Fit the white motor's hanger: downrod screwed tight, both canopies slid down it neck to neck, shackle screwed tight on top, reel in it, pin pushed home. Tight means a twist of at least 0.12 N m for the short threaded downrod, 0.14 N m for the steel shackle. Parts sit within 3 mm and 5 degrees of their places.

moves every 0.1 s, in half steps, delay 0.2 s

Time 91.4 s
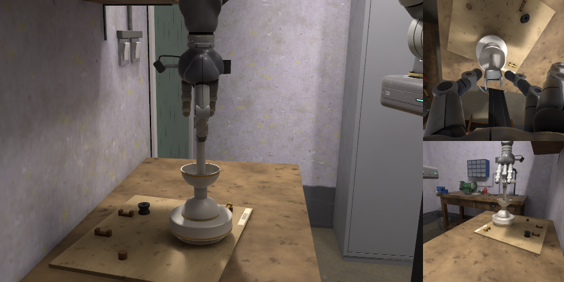C514 R493553492499600504482496598048t500463676i530620661m500535678r470621661e575431505

R500500500500394500500
R500500500500396500500
R500500500500396500500
R500500500500398500500
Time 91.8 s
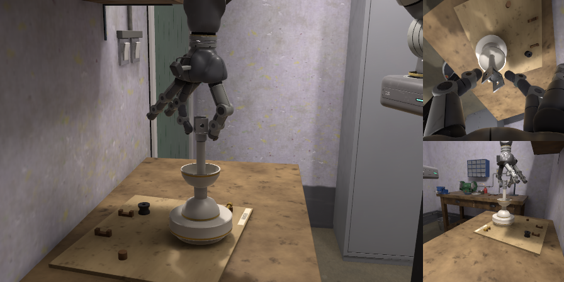C514 R493553492496600502415496552048t500463676i530625657m500535678r470625657e575430513

R500500500500398498500
R500500500500396498500
R500500500500398500500e490510541
R500500500500400500500
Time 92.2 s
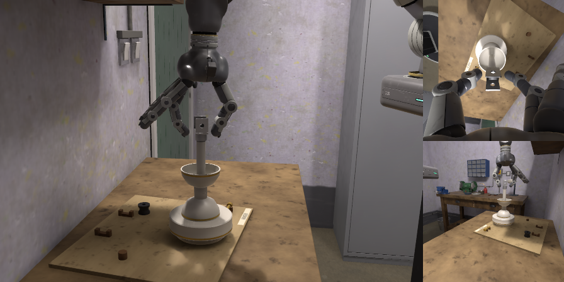C514 R493553491496600499403496475048t500463676i530625657m500535678r470625657e573430520

R500500500500402500500
R500500500500402500500
R502500500500402500500
R502500500500402500500
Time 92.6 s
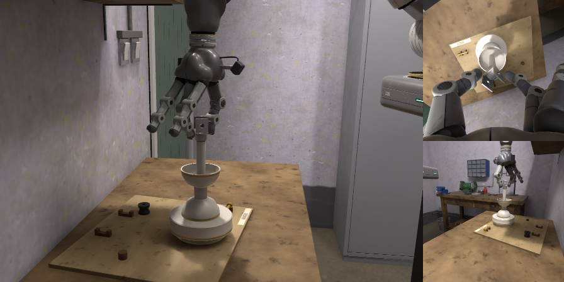C514 R493553491498600497450496414048t500463676i530625657m500535678r470625657e571433528

R500500500500402500500
R500500500500402500500
R500500500500402500500
R502500500502402500500
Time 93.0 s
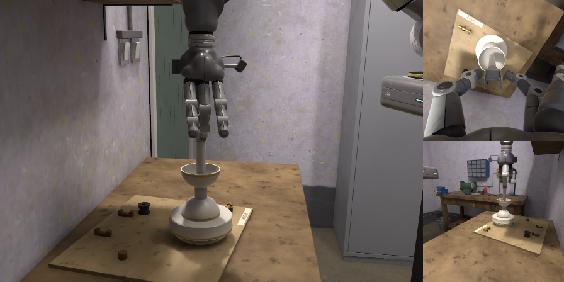C514 R493553491500600496524496403048t500463676i530625657m500535678r470625657e569436534

R500500500502402500500e486518521
R502502500500398500500e480532543
R500502502500396500500e476550562
R498500502500412500500e480546551
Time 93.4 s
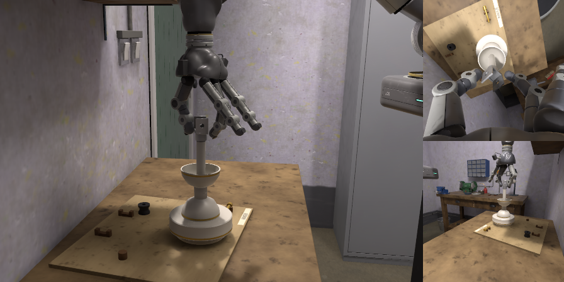C514 R493553491503600498585497447048t500463676i530625657m500535678r470625657e566439539

R498498500500438500500
R500500498500466500500
R502500498500488500500
hold
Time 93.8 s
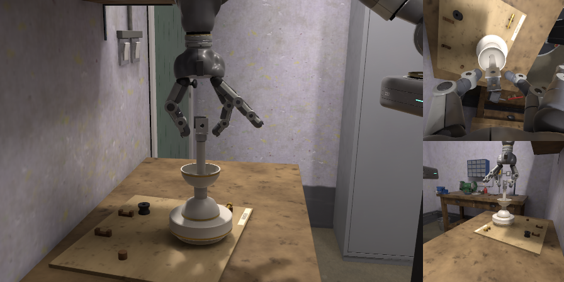C514 R493553492503600500599497510048t500463676i530625657m500535678r470625657e562447549

hold
hold
hold
hold
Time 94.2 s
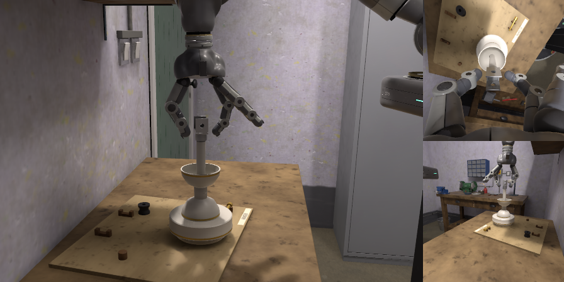C514 R493553491503600500599497516048t500463676i530625657m500535678r470625657e562447549

hold
R500502500
hold
hold
Rt500501500m500499500
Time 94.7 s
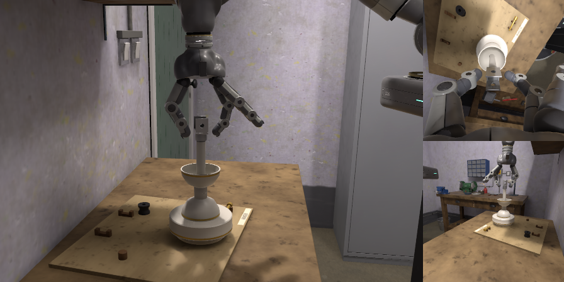C514 R493554491503600500599497515048t500463676i530625657m500535678r470625657e562447549

Rt500510500m500491500
Rt500512500m500489500
Rt500512500m500489500
Rt500501500i500499500m500498500
Rt500505498i500497503m500492497r500497503
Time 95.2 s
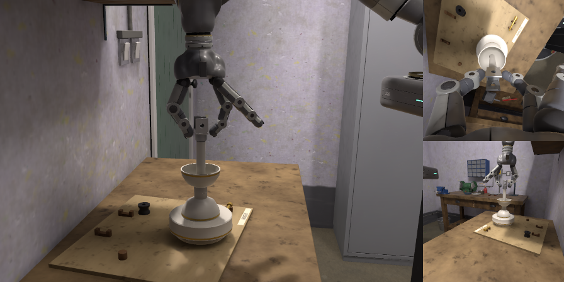C514 R493554491503600500599497515031t500472676i530625657m500526678r470625657e562447549

Rt500510496i500493506m500484494r500493506
R500500500500504500500t500516495i500493506m500478492r500493506
R500498500500520500500i500492506r500492506
R500498500500540500500i500492506r500492506
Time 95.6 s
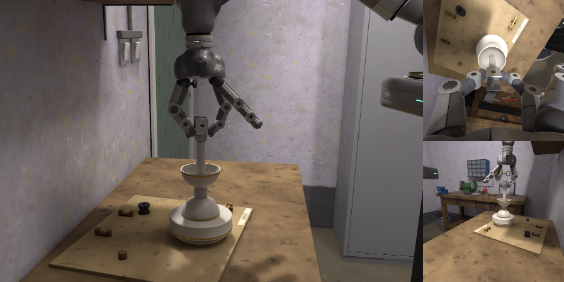C514 R493554491503600500599497515023t500475675i530620661m500521676r470620661e562447549

R500498500500568500500i500492506r500492506
R500500500500590500500i500492505r500492505e512472469
R502500500500600498500i500492505r500492505e522452438
R502498498500600500500i500492505r500494504e526450429
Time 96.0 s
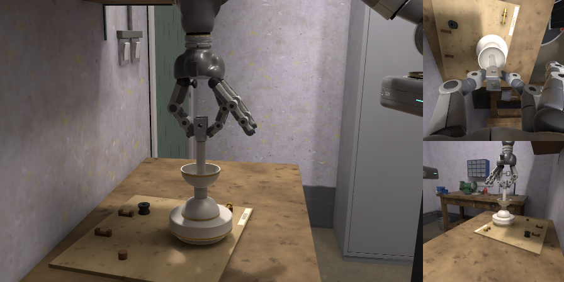C514 R493554491503600499597497475022t500476675i530611668m500521677r470611668e563446548

R500498498500602500500i500492505r500493504
R500498500500602500500
R500500500500600500500i500497501r500498501
R500500498500600500500r500498501
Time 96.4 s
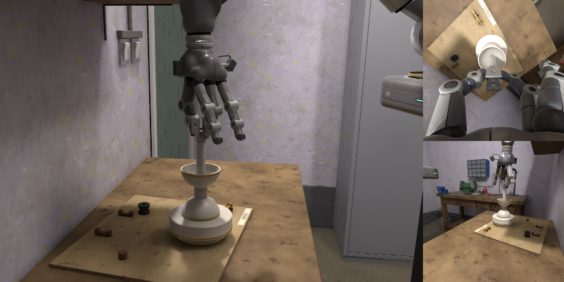C514 R493554491502600497550496414022t500475675i530601674m500521677r470602673e567437536

R500498498500602500500i500499500r500498501
R500498498500602500500i500497501
R500500498500600500500
R500498498500600500500i500496501r500498500
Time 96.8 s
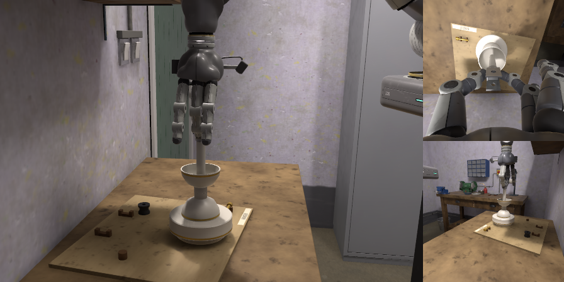C514 R493554491499600497474496403022t500475675i530599675m500521677r470599675e570434530

R500500498500602500500
R500500498500602502500r500498501
R498498500500600502500r500497501
R498498500500602500500
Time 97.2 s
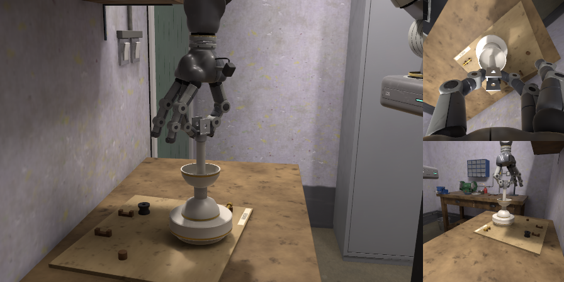C514 R493554491497600498413497450022t500475675i530594676m500521677r470597675e572431522

R498500498500602500500
R498500498500604500500
R500498500500606500500
R498500500500606500500
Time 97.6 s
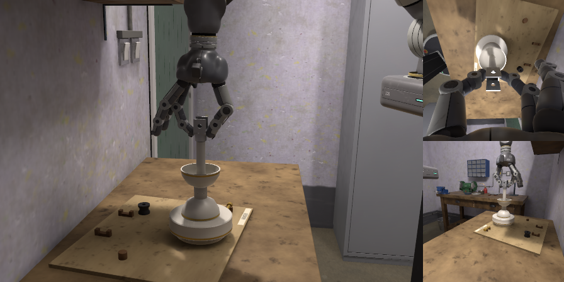C514 R493554492497600501404497526022t500475675i530594676m500521677r470594676e574430514

R498500500500606502500
R500498500502606502500
R500500500502606500500
R498500500500606500500
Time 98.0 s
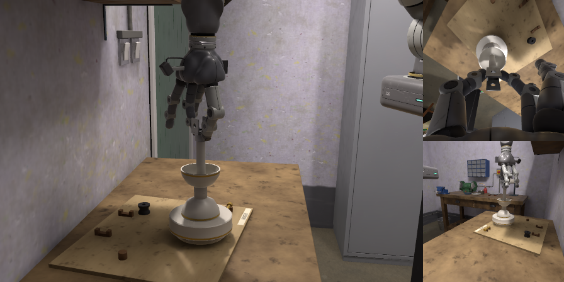C514 R493554492498600503454497589022t500475675i530594676m500521677r470594676e576431506

R500498500500596500500
R500500500500574500500
R500500500500548500500e500504492
R498498502500522500500
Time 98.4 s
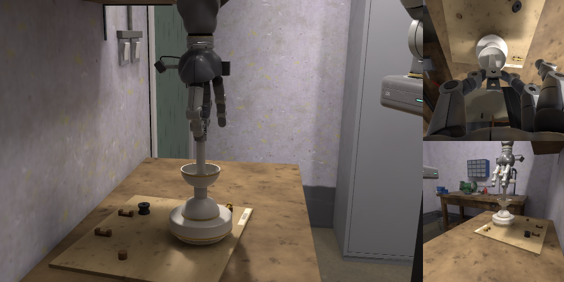C514 R493554492501600503528497596022t500475675i530594676m500521677r470594676e576433498

hold
hold
R500498500502500500500t500512495m500482493
Rt500506498m500492497
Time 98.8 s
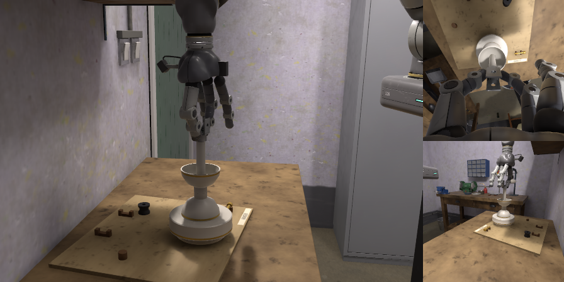C514 R493554492502600503542497591022t500476675i530594676m500521677r470594676e576434497

Rt500499500m500501500
R500500502500496500500t500498500m500501500
R500500502500478500500t500497500m500502500
R500500500500454500500t500496500m500503500
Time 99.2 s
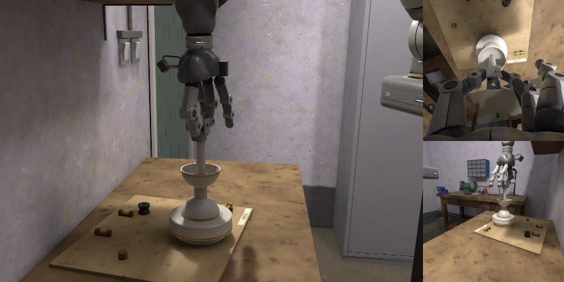C514 R493554492502600504542496591025t500474676i530594676m500523677r470594676e576434497

R500500500498426500500t500490500i500512495m500510500r500512494
R500500500498402500500i500520489m500510500r500517491
R500500502500390500500m500508501r500517490
R500500500500388500500i500516489r500515490
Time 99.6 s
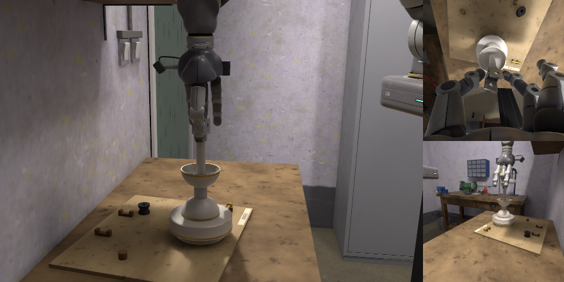C514 R493554492500600503499497600038t500468676i530601673m500529677r470600673e576433500

R498500498500390500500i500511492r500512491
R500498500500394500500i500509493r500509493
R500500502500396500500i500505496r500507495
R500500500500394500500i500504497
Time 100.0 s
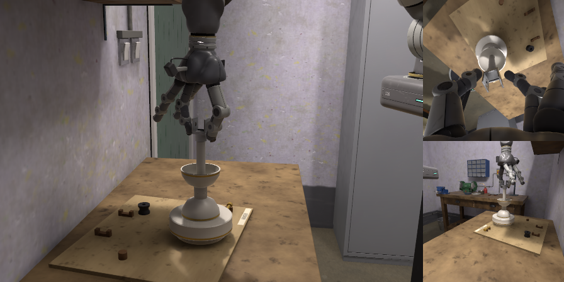C514 R493554492497600503424496565048t500463676i530620661m500534678r470619661e575431507

R500500500500396498500r500502498
R500500500500398498500
R500500500500400500500r500501499e489504543
R502500500500400500500r500505496
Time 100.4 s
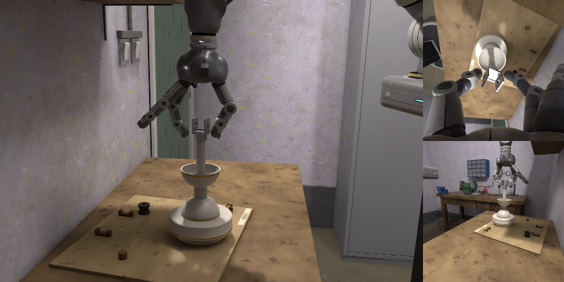C514 R493554491496600500401496489048t500463676i530625657m500534678r470623659e574430515

R500500500500398500500r500505496
R500500500500398500500r500502498
R500500500500400498500
R500500500500400498500r500501499
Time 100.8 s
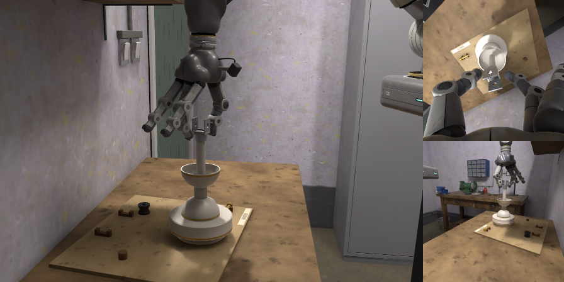C514 R493554491497600497438496421048t500463676i530625657m500534678r470625657e572432524

R500500500500400500500
R500500500500400500500
R502500500500400500500
R500500500500400500500
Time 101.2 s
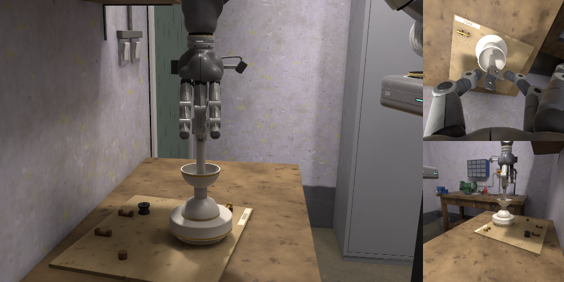C514 R493554491500600496511496401048t500463676i530625657m500534678r470623658e570434531

R500500502500400500500
R500500502500414500500
R500500500500434500500
R500502500500460500500
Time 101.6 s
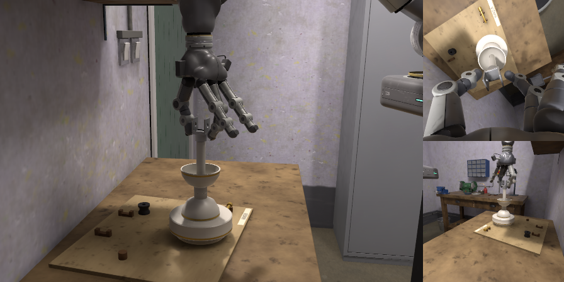C514 R493554491503600498577496436048t500463676i530625657m500534678r470624658e567437536

hold
R500498500500498500500
hold
Rm500499500r500501499
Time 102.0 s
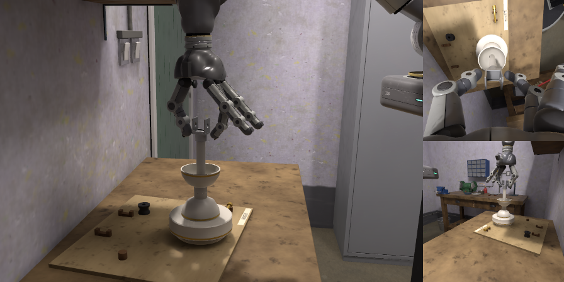C514 R493554491503600498591496458048t500463676i530625657m500534678r470624658e566439537

Rt500509500m500490500
Rt500512500m500488500
R502500500t500512500m500489500
Rt500505500
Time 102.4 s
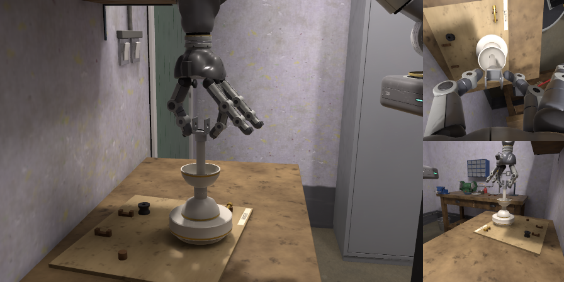C514 R493554491503600498591496458039t500467676i530625657m500529678r470623659e566439537

Rt500503499m500494498
Rt500509497i500496503m500483494r500499501
R500502500500514500500t500516494i500492507m500474489r500495505
R500500500500536500500t500518493i500493506m500473488r500491507
R500500498500562500500t500519493i500492506m500472488r500492506
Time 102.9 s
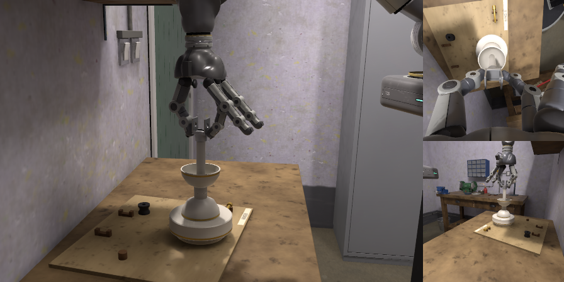C514 R493554491503600498591496458028t500472676i530624658m500524678r470622659e566439537

R500500498500586500500i500492506r500492506
R500500498500600500500i500492506r500492505e509488484
R500500498500602500500i500492505r500492505
R500500500500602500500i500494504r500493504
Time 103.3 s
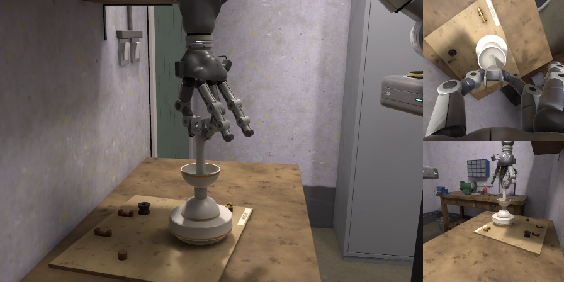C514 R493554491502600497563496422027t500473675i530614666m500523678r470613667e567437535

R500500498500602500500r500493504
R500500498500602500500i500496502r500493503
R500500498500602500500
R500500498500604500500r500495502
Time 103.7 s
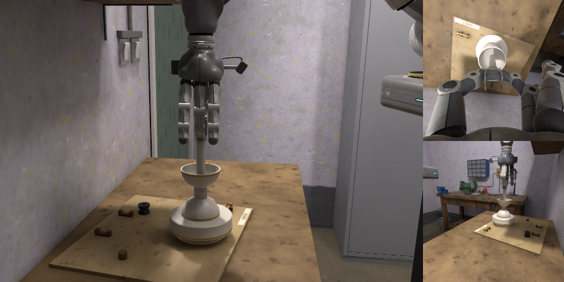C514 R493554491500600497488497401027t500473675i530606671m500523678r470603672e570434529

R500500498500604500500i500497502r500496502
R500500498500602500500i500496502
R498500498500602500500
R498500498500602502500
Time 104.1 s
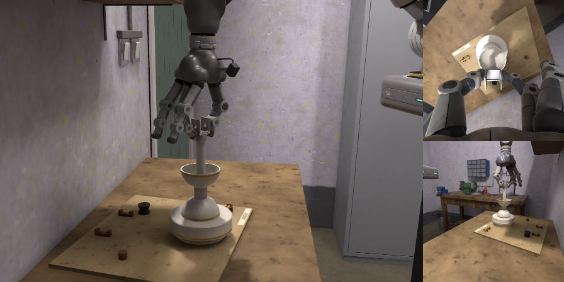C514 R493554491497600498420497440027t500473675i530602673m500523678r470597675e572431522

R500500498500602502500
R500500500500602500500i500498500
R498500500500604500500
R498500500500606500500i500497501e504504469
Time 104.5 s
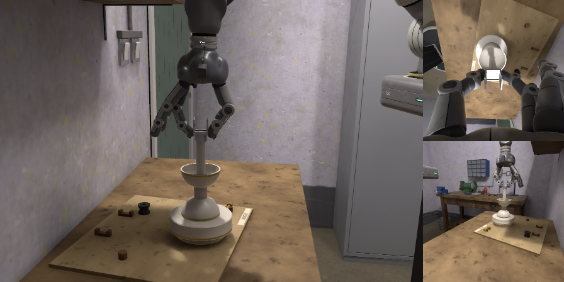C514 R493554491496600501401496515027t500473675i530598675m500523678r470595676e574430514

R500500500500606500500
R500500500500606500500
R500500498502606500500
R500500498502592500500
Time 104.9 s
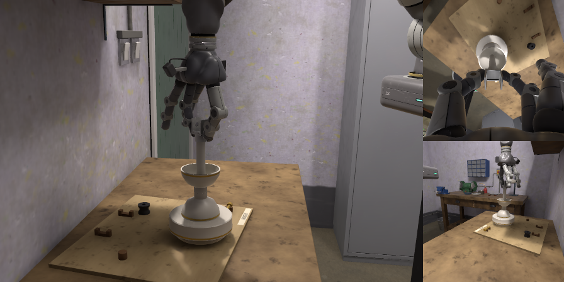C514 R493554492498600503443497582027t500473675i530595676m500523678r470595676e575431507

R500500500500576500500
R500500500500564502500
R500500500500554500500
R500500500500544500500
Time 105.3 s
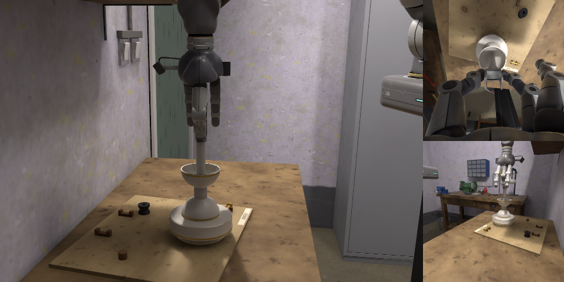C514 R493554492501600503510496599027t500473675i530595676m500523678r470595676e576433499

R500500500500534500500
R500498500500520500500
hold
hold
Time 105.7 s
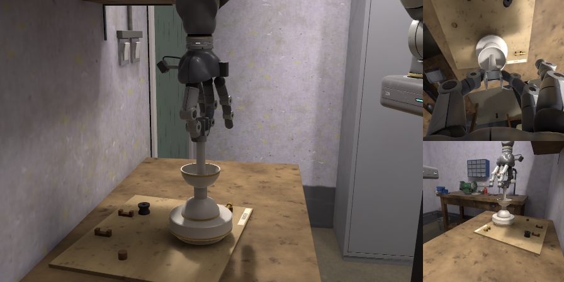C514 R493554492502600503543496590027t500473675i530595676m500523678r470595676e576434496

R500500500t500514495m500478492
Rt500505499m500492498
Rt500499500m500501500
Rt500498500m500502500
Rt500497500m500502500
Rt500496500m500503500
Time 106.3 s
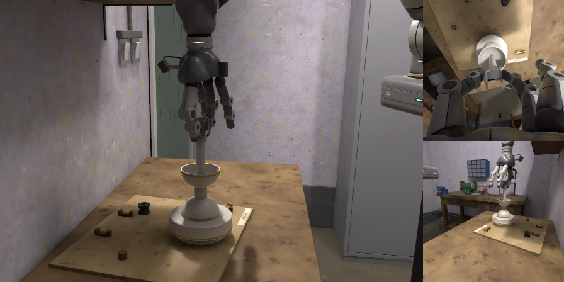C514 R493554491502600503545496589030t500472676i530595676m500525679r470595676e576434496

Rt500493500i500514492m500507500r500515492
Rt500495500i500517491r500517491
Ri500517490r500519488
R500498500t500497500i500514490m500503499r500516489
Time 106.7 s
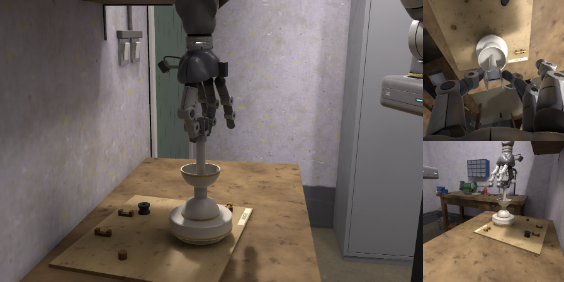C514 R493554491502600503546496589039t500468676i530598675m500529679r470598675e576434496

R500488500t500490500i500513490m500510499r500512491
R500476500t500482500m500518500r500508494
R500464502t500483500i500506495m500516500
R500458502
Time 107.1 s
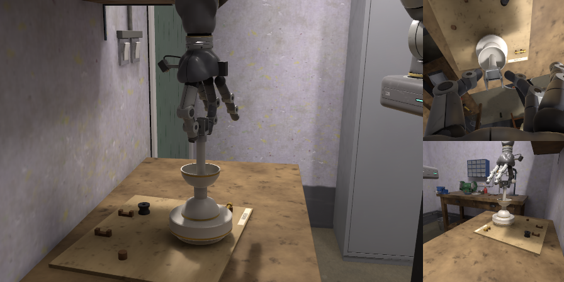C514 R493553491502600503546496589051t500462676i530618662m500536678r470621660e577434496

R497460503500498502500m500504500r500502498
R491468504503496505500
R476486511505488515500
R460508523507480523500r500503497
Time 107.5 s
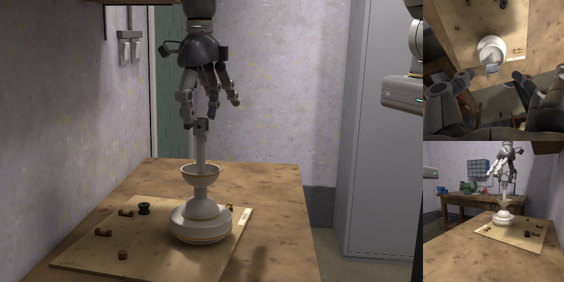C514 R493545492501600503546497589082t500446676i530624657m500551678r470623659e580430497

R449532541508474529500e495498517
R443554557509468531500
R444568565506466529500
R451576568503468524500
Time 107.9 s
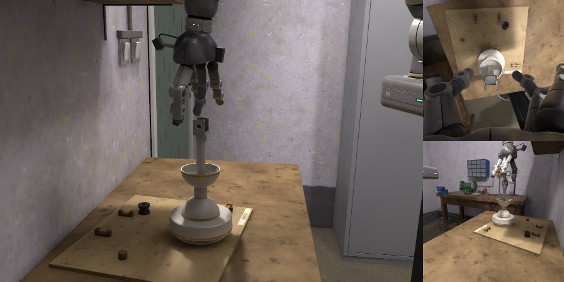C514 R484546497485599507533498594083t500446676i530624657m500552678r470623659e581429499

R454584565503470522500
R457590558503470522500
R461596549503472522500
R466602540503476522500
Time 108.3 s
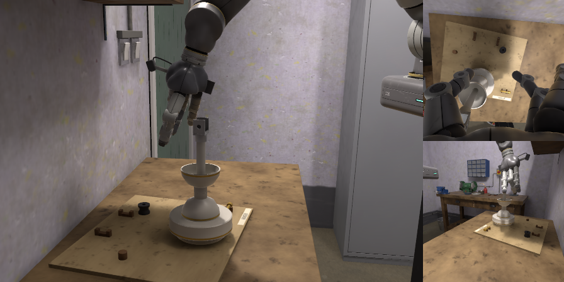C514 R472562511466594504509499600083t500446676i530624657m500552678r470622659e572434508

R469606535500478520500
R472606531498478521500
R476594530498480519500
R479578525497482515500
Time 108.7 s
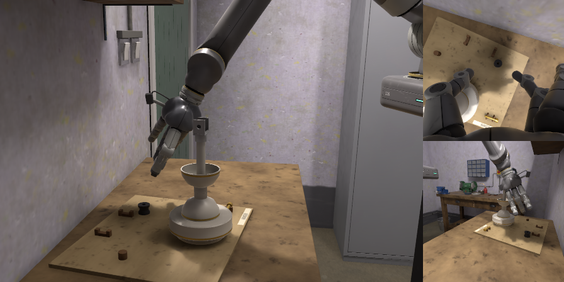C514 R464584520453588498490496599083t500446676i530624657m500552678r470622659e559447523

R485554515496488511500
R492532510495494507500
R497514505
hold
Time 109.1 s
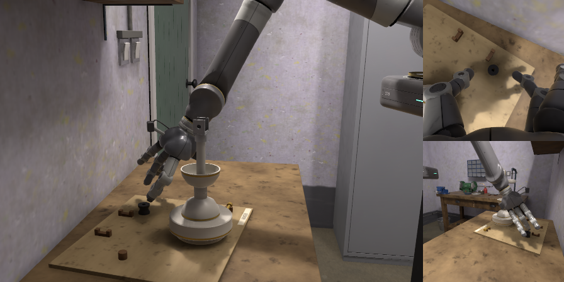C514 R459601525445583491477496597083t500446676i530624657m500552678r470622659e552462540

R500500500
hold
hold
hold
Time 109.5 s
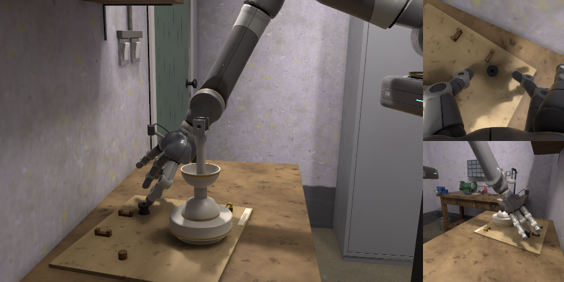C514 R458603525444582489476497597083t500446676i530624657m500552678r470622659e551464544

R498510498500498500500t500508500m500492500r500502498
R494520499t500512500m500488500
R492528500t500512500m500488500
R491530498t500512500m500488500r500503497
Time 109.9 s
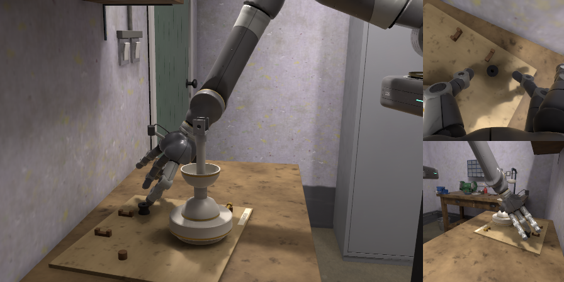C514 R458604525444582489476497597081t500447676i530624657m500551678r470622659e551465544

R491530496t500512500m500488500
R491530498t500512500m500487500
R494524499t500512500m500487500
R496514499t500513500m500487500
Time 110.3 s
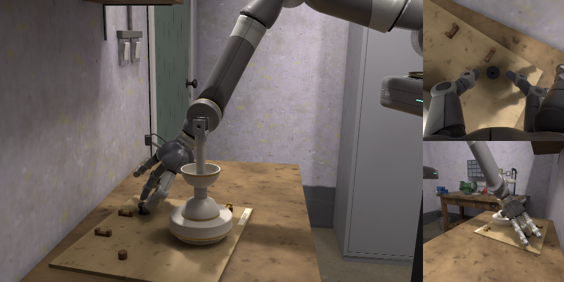C514 R456610525444582488476497597051t500461676i530624657m500535678r470621660e549471544

R498506498t500513500m500494500
Rt500501499m500498499
Rt500504498i500498502m500491496r500502498
Rt500507496i500495505m500483493r500499501
